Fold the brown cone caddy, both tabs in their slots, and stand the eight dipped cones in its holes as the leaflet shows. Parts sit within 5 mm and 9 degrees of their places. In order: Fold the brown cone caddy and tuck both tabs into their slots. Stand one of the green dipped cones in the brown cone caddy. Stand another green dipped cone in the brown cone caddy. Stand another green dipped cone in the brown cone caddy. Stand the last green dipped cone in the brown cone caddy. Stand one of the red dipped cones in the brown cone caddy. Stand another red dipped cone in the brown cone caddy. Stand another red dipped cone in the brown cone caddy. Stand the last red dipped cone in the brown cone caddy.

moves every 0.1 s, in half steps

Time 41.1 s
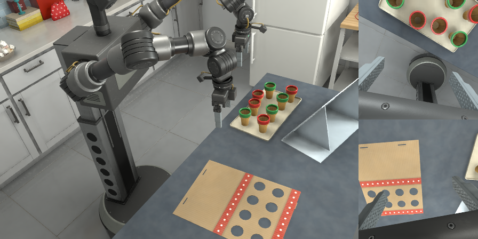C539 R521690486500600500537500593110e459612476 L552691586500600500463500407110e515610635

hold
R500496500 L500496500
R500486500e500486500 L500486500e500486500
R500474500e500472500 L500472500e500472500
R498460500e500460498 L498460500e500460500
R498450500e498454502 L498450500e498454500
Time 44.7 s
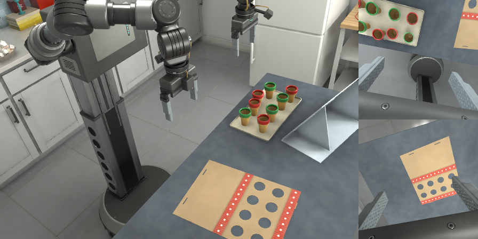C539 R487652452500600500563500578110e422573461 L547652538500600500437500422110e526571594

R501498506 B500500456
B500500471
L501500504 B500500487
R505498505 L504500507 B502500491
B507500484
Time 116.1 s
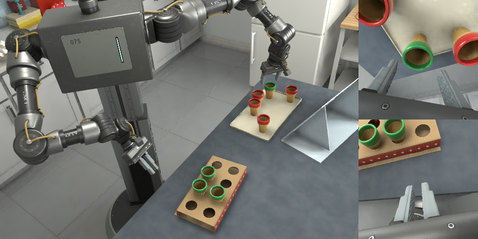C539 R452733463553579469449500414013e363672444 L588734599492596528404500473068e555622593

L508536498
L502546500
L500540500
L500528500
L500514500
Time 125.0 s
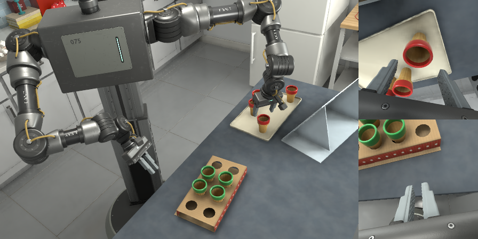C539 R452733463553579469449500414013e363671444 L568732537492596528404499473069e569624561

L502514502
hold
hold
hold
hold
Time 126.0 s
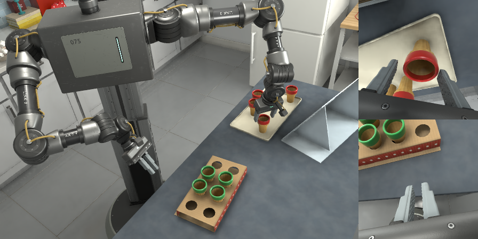C539 R452733463553579469449500414013e363671444 L569741537492596528404500473069e570626555

L498528500
L498514500
hold
hold
hold
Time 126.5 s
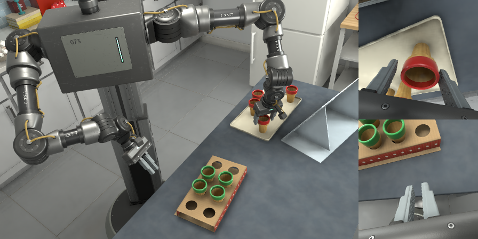C539 R452733463553579469449500414013e363671444 L569744537492596528404500473069e571626552

L500500500
L500500500500500500485
hold
hold
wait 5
L500500500500500500503
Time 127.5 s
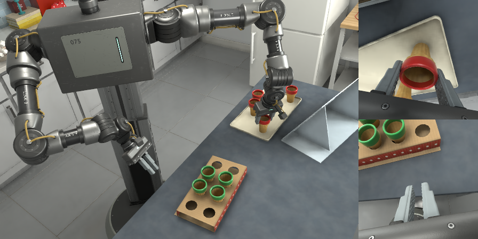C539 R452733463553579469449500414013e363671444 L569744537492596528404500473054e571626552

hold
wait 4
L498498500500500500496
hold
L500500500
hold
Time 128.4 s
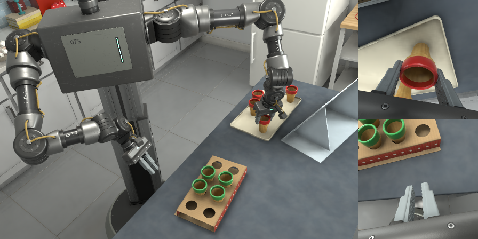C539 R452733463553579469449500414013e363671444 L569744537492596528404500473053e571626552

hold
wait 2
L500480500
L498456500
Re500500500 L494422499e491476553
L481396498e487472564
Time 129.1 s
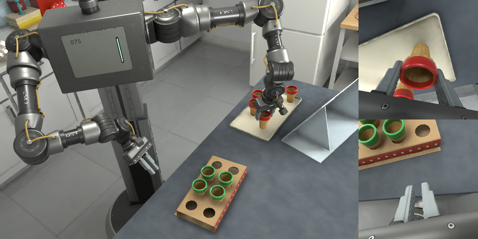C539 R453733463553579469449500414013e363671444 L569738537492596528404500473053e570624558

Re500500500 L449396488e489472545
Re500500498 L411418476e498474509
L382454465502500500500e508484468
L370484454
L369498440
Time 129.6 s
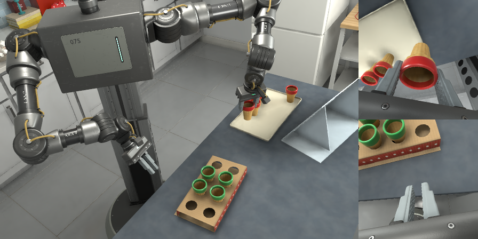C539 R452733463553579469449500414013e363671443 L547719530493596528404501473053e570620558

L376500424
L387500409
L399500397e492548336
L409500386e476526327
L419498378e464496328
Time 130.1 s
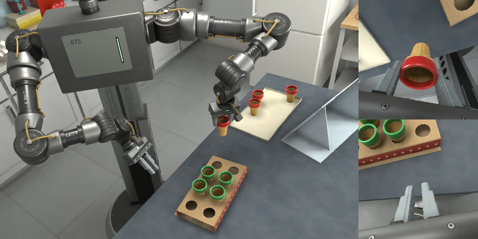C539 R453733463553579469449500414013e363672443 L519719507493596528404500473053e569631519

L429498376e449474337
L434498373e437460346
L441498373e434466369
L444500371e429478388
L446500370
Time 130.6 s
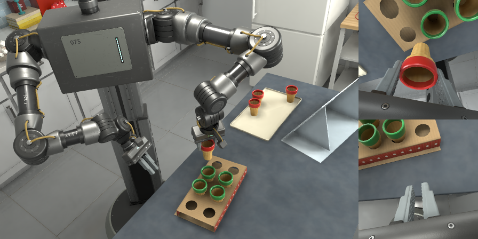C539 R452733463553579469449500414013e363672444 L502719474493596529404501473053e553624483

L443498367
L444502369
L447508372
L454532389e409516429
L463558412
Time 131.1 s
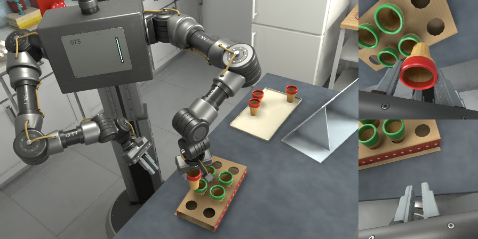C539 R452733463553579469449500414013e363672444 L489720444492596529404500473053e531625461

L479566449
L494556479
L502530498
hold
hold
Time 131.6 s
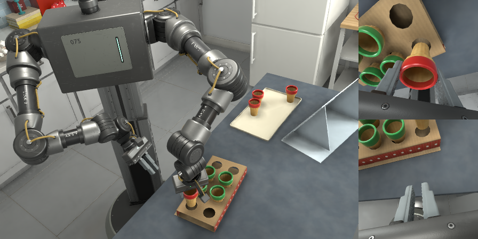C539 R453733463553579469449500414013e363671444 L485732435492596528404500473053e522632456

hold
L500502500
L500506500
L500512500
L498520500
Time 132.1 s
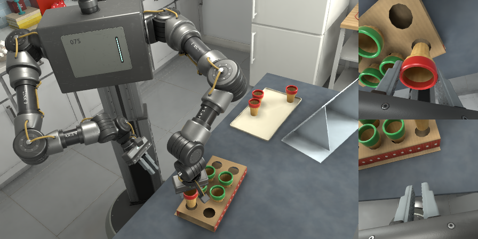C539 R452733463553579469449500414013e363671444 L485733435492596528404500473053e522633456

L498532500500502500500
L498540500
L498544500
L500538500
L500530500
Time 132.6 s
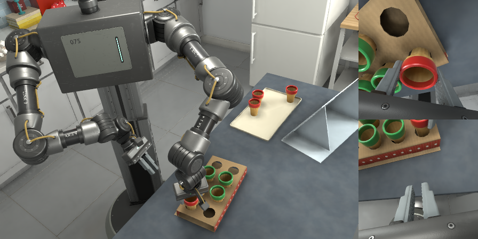C539 R452733463553579469449500414013e363671444 L485743435492596528403500474053e519640456

L500516500
hold
hold
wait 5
L500500500500500500515
hold
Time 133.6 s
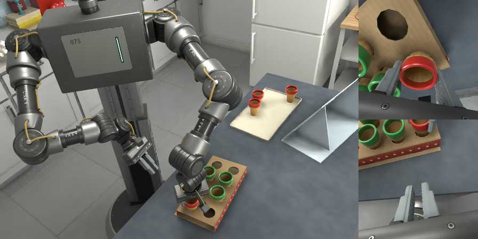C539 R452733463553579469449500414013e363671444 L485745435492596528403500474053e518641456

hold
hold
hold
hold
L500490500
L500474500
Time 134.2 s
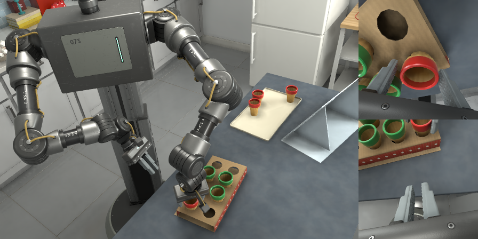C539 R452733463553579469449500414013e363671444 L485744435492596528403500474068e518641456

L503446505e521458502
L507418515e537438509
L523418542
L546448580
L563480607
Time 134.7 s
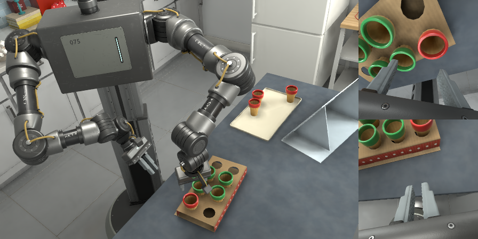C539 R452733463553579469449500414013e363672444 L490728443493596528403500474068e531630462

L569494616
L570500618e590494587
L566500619e580494587
L564498617e575496597
L566498619e571500606
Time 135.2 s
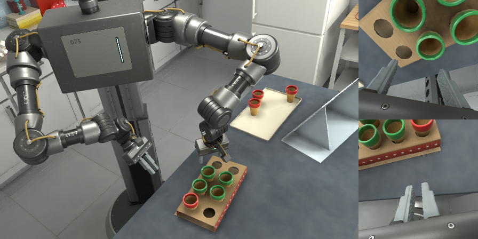C539 R453733463553579469449500414013e363671444 L506728470492596528403500474068e554629484

L568500619e564500611
L570502618e558496619
L568500619e551492628
L566500619
L565500617
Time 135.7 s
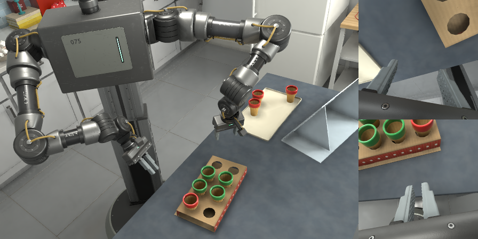C539 R453733463553579469449500414013e363671444 L525728503492596528403500474068e569628516

L567500617
L568500619
L568500619
L565500617e484480648
L567498617e475470636
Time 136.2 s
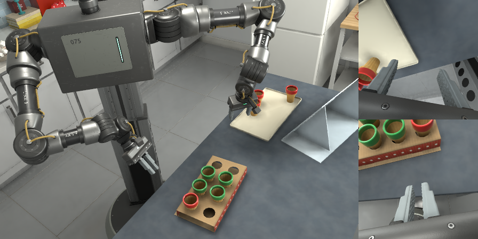C539 R453733463553579469449500414013e363671444 L543728533492596528403499474068e570625556

L567498617
L567500617
L565502613
L561508606
L547518580
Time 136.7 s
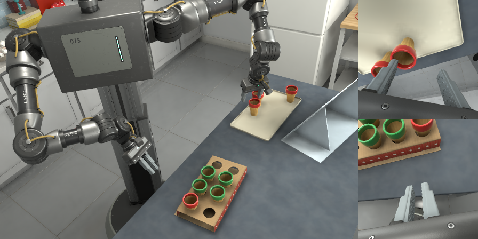C539 R452733463553579469449500414013e363671444 L560729562492596528403499474068e561617582

L526528546e491508516
L509526514
L502514502
hold
L500500498
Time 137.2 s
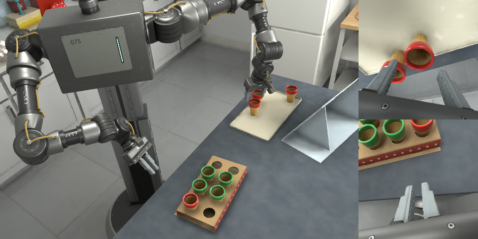C539 R453733463553579469449500414013e363672444 L564733568492596528403500474068e560618584

hold
hold
hold
hold
L498500498
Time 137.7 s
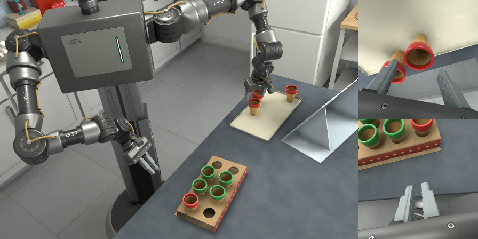C539 R452733463553579469449500414013e363672444 L564733568492596528403500474068e560618584

hold
hold
hold
L504508501
L507518503
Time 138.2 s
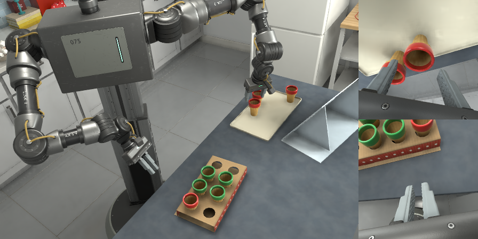C539 R452733463553579469449500414013e363672444 L564735568492596528403500474068e560619584

L505534503
L502546502
L502542500
L500530498
L500514500
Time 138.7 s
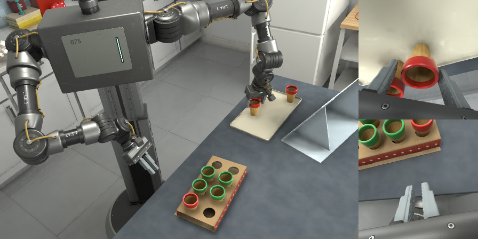C539 R453733463553579469449500414013e363672444 L564744568492596528403500474068e563623577

hold
hold
hold
hold
hold
hold
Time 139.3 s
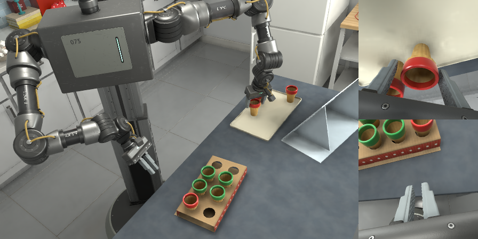C539 R452733463553579469449500414013e363672444 L565744568492596528403500474068e564623577

L498498502
hold
hold
hold
L500500500500500500485
hold
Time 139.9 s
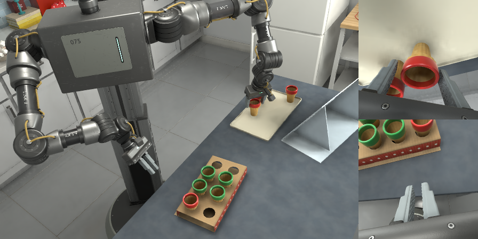C539 R452733463553579469449500414013e363672444 L564744568492596528403500474068e564623577

hold
hold
hold
hold
L500482500e492496520
L500462498
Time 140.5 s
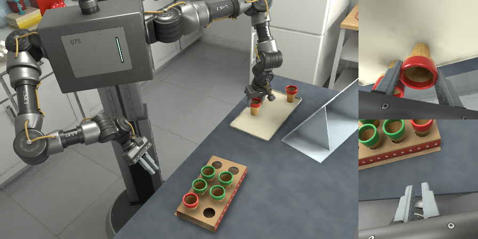C539 R452733463553579469449500414013e363672444 L565743568492596528403500474054e563623579

L495428497
L491402494
L471398471
L449412443
L427446417e523484454
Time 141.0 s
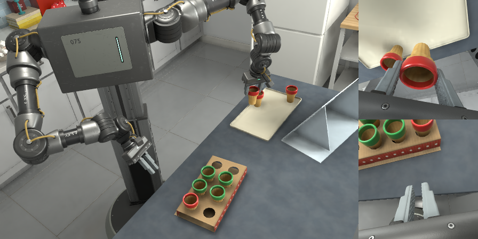C539 R452733463553579469449500414013e363672444 L559721562493596528403500474054e559613586

L418478403e543500413
L414498393e552518387
L415502389e548542378
L419500388
L423498385
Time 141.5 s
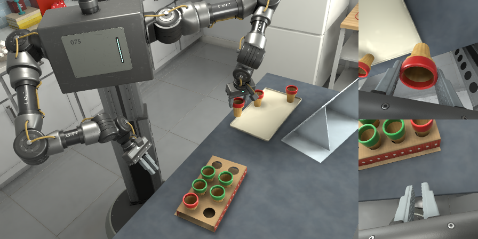C539 R453733463553579469449500414013e363672444 L539719536493596528403500474054e569619559

L428500382
L438500380
L443500375e493534352
L445500375e482510348
L451500373e470486349
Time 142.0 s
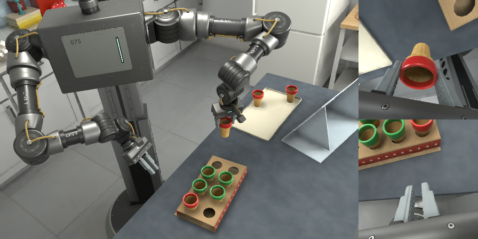C539 R453733463553579469449500414013e363672444 L523719508492596528403500474054e569630521

L455500375e459468353
L459498372e450456361
L464498369e444468379
L466498368e441486396
L466500368e437496403
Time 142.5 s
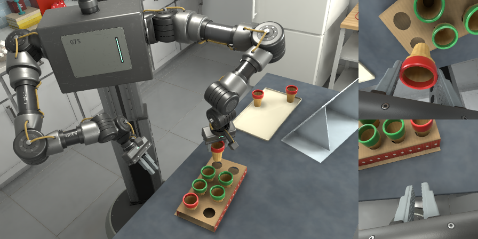C539 R452733463553579469449500414013e363672444 L513718475493596529403500474054e556623487

L469500370e432500410
L469500370e426500411
L470502369e417500415
L471510371e405504420
L475536391
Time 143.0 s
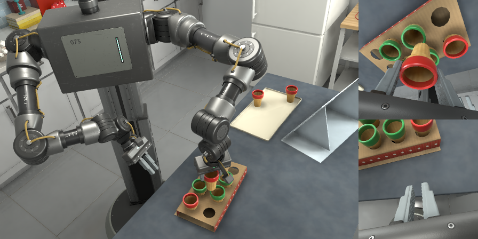C539 R452733463553579469449500414013e363672444 L504719441492595529403500474054e535623464

L480560416
L490566453
L498552482
L504528499
L503510504
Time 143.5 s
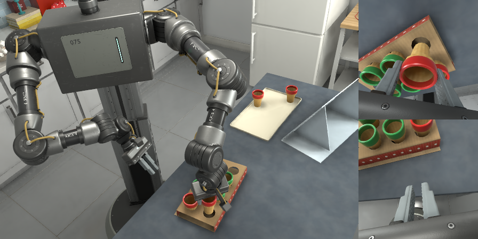C539 R452733463553579469449500414013e363672444 L501732426492596529403500474054e522632456

hold
hold
hold
L500508500
L500516500
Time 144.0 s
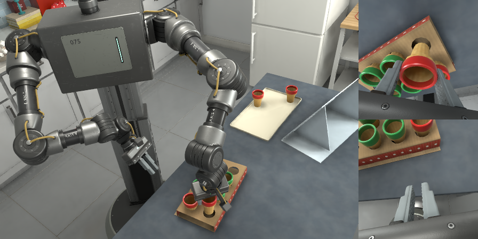C539 R452733463553579469449500414013e363672444 L501732426492596528403500474054e522633456

L500528502
L500538500
L500544500
L500542500
L498534500
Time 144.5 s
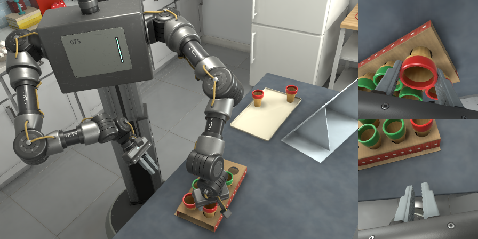C539 R452733463553579469449500414013e363672444 L501741426492596528403500474054e518639456

L498522500
L500510500
hold
hold
L500500500500500500515
hold
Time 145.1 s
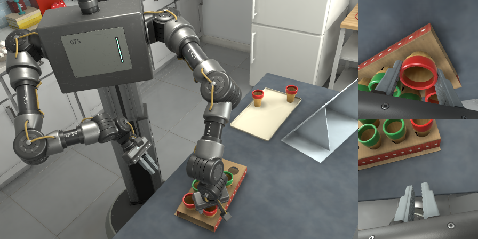C539 R452733463553579469449500414013e363672444 L501744426492596528403500474054e517642455

hold
hold
L500498502
L500482502
L500460502
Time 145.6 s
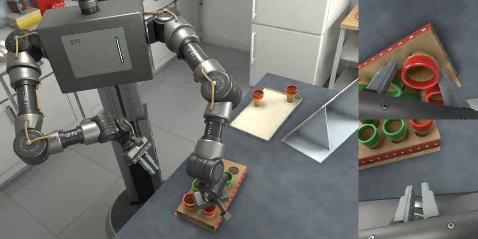C539 R452733463553579469449500414013e363672444 L501743426492596528403500474069e518641456

L504430511e539444510
L512412530e560430522
L531432569e588444549
L545466605e603468572
L555492627
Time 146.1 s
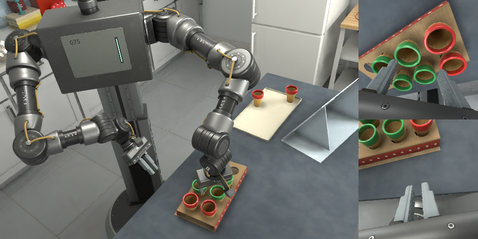C539 R452733463553579469449500414013e363672444 L506728439493596528403500474069e536628465

L556498629
L554500630
L551498628
L553500628
L553500628e561496608
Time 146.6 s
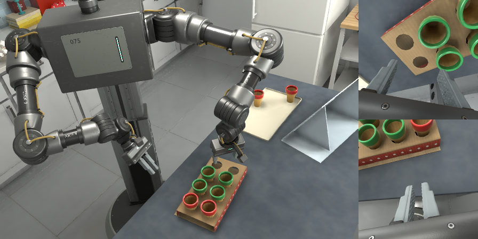C539 R452733463553579469449500414013e362672444 L521728471493596528403500474069e558628491

L556500629e554494613
L556500629e548496623
L553500626e539500629
L551500628e531498639
L554500630
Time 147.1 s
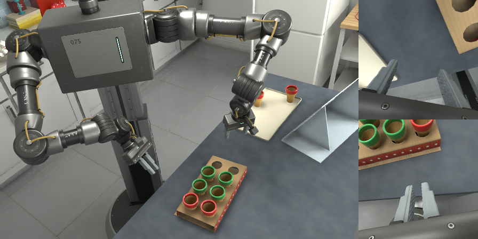C539 R452733463553579469449500414013e363672444 L535728504492596528403500474069e570626524

L553500626
L553500626
L553500628e486484646
L553500628e477474634
L556500629
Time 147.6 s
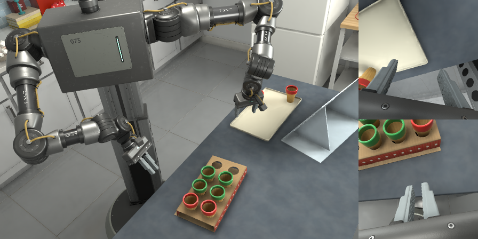C539 R453733463553579469449500414013e363672444 L549728536492596528403499474069e569624562

L556500629
L553498626
L553498628e450472601
L553500626
L550506620
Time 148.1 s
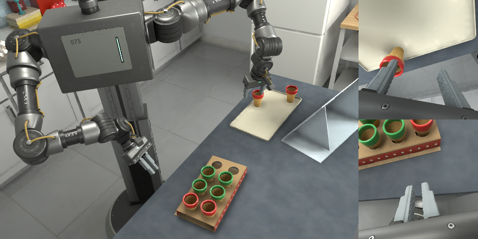C539 R452733463553579469449500414013e363672444 L563728569492596528403499474069e557616589

L545510607
L531522569
L515530532e497520507
L506524507
hold
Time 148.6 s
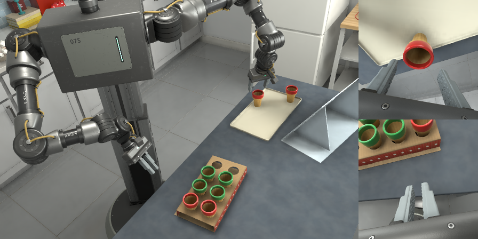C539 R452733463553579469449500414013e363672444 L570733585492596528403499474069e554617594

hold
hold
hold
hold
L504508501
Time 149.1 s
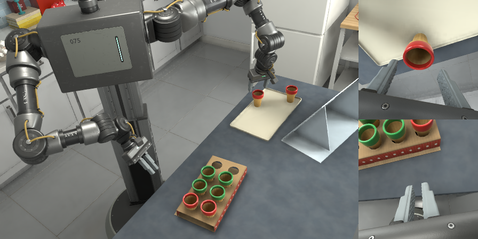C539 R452733463553579469449500414013e362672444 L570733585492596528403500474069e554617594

L509518502
L506534501
L502546500
L502542500
L502530500
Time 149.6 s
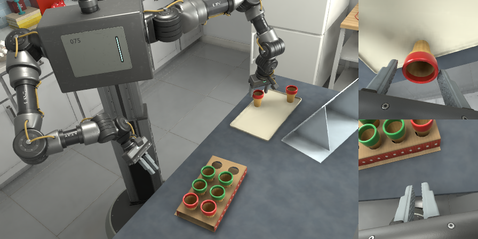C539 R452733463553579469449500414013e362672444 L572742585492596528403500474069e556623591

L500514498
L498504500
hold
hold
hold
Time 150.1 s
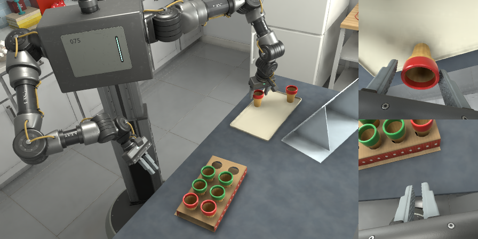C539 R452733463553579469449500414013e362672444 L572744585492596528403500474069e557624590

L500500500500500500485
hold
hold
hold
hold
hold
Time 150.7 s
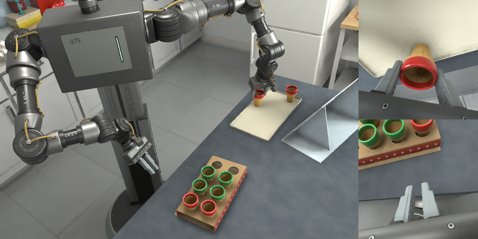C539 R452733463553579469449500414013e362672444 L572744585492596528403500474054e557624590

L500482500
L498458500
L496424499e479450529
L492398489e474436532
L478398462
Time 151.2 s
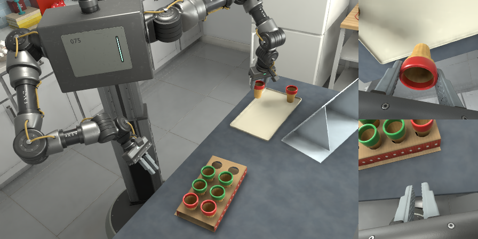C539 R452733463553579469449500414013e362672444 L571727584492596528403500474054e553615595

L460416429
L446450399
L435482387
L422498383
L411500390e552516409
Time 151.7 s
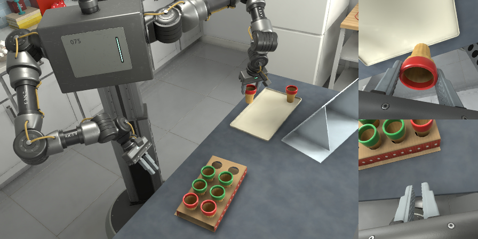C539 R453733463553579469449500414013e363672444 L555719558493596528403500474054e559611586

Re503494495 L404500393e552528397
L404500395
L413500389
L420500384
L430500380
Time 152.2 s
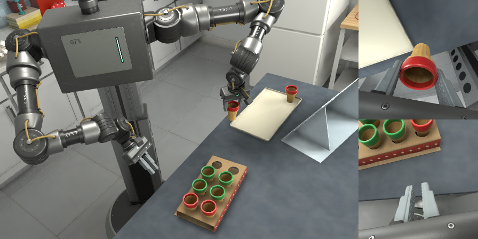C539 R452733463553579469449500414013e363671443 L532719530493596528403500474054e570622554

L437500376
L443500375e494538344
L445500373e483514342
L449500372e471488345
L453508373e461474353
